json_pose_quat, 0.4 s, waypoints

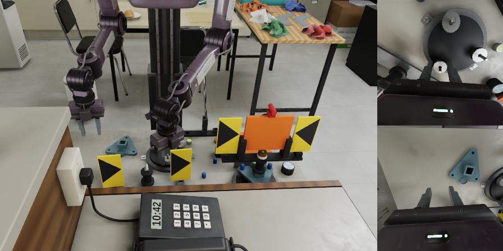R 311 -270 112, 0 0 -100, -10 100 0, 44. L 390 1 43, -1 0 -100, -60 80 1, 37. Base. Camera 1193 -2 764, -81 7 -58, 7 100 3
{"right": {"position": [0.311, -0.270, 0.112], "rotation": [0.001, 0.048, -0.999, -0.001], "gripper": 0.044}, "left": {"position": [0.390, 0.001, 0.043], "rotation": [0.003, 0.318, -0.948, -0.002], "gripper": 0.037}, "base": [0.000, 0.000, 0.000]}

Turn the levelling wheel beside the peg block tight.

{"left": {"position": [0.390, 0.002, 0.042], "rotation": [0.002, 0.314, -0.949, -0.001], "gripper": 0.000}}
